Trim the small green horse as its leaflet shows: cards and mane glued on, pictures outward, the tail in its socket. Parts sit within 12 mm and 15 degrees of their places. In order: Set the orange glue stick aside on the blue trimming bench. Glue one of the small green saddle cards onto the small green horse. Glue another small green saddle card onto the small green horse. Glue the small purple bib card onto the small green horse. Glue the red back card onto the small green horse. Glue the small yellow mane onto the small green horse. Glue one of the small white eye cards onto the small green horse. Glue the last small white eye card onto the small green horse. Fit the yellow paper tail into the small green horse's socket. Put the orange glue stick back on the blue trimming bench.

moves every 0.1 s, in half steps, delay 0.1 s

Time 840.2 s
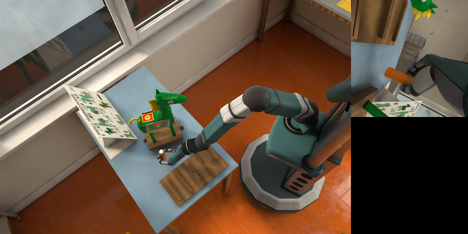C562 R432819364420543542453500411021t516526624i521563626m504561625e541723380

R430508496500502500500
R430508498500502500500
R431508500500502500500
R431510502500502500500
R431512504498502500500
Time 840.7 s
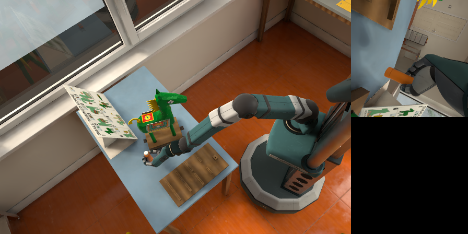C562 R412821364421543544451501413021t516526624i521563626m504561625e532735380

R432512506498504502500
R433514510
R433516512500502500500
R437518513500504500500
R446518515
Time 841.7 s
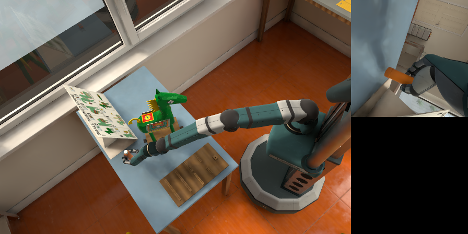C562 R385830370423543548447500415021t516526624i521563626m504561625e519769382

hold
R500500500
hold
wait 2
R496500499499500496500
R491502498499502494500
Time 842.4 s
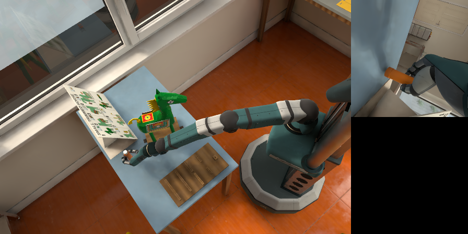C562 R384831371424543548447501415021t516526624i521563626m504561625e519771382

R491502498498502492500
R494504499498502492500
R498504500
R500506500500500498500
R500502500
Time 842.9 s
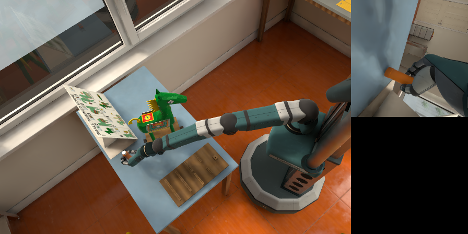C562 R382832370427548548446502416021t516526624i521563626m504561625e518777382

R500504500
hold
R500502500
R502502500
hold
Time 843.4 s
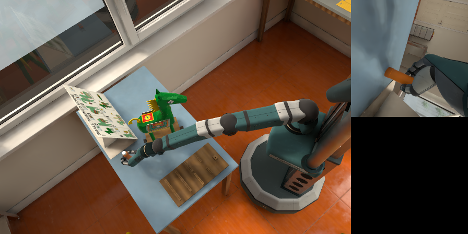C562 R382833370427549548446503416021t516526624i521563626m504561625e518778382

R500502500
hold
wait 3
Rt500508498i500494498m500498499
Rt501500500i500499500m500499500
Rt500498500i500502500m500502500
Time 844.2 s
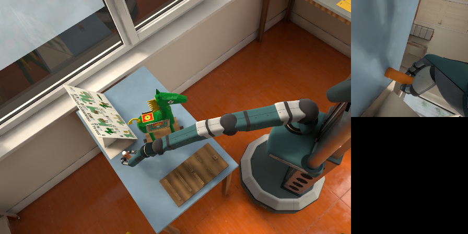C562 R382833370427548548446502416022t515526624i521563626m504561625e518778382

Rt500496500i500504500m500505500
Rt500491500i500513500m500510500
Rt500482500i500521499m500518500
Rt500486500i500516500m500516500
Rt500493500m500513500
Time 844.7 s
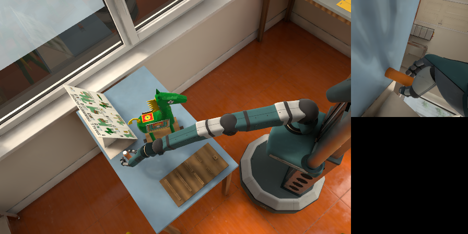C562 R382833370427549548446503416043t515516624i522576626m504572625e518779382

Rm500506500
Rt500501500
hold
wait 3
R509498494
R520494486498498500500
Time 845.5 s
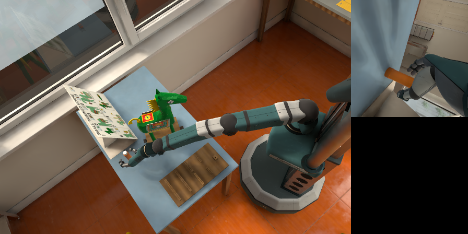C562 R382833370427549548446503416060t515509624i522585626m504584625e518779382

R531486480
R540482476498496500500
R552472475500496502500
R565462479500494502500
R576456484501494504500
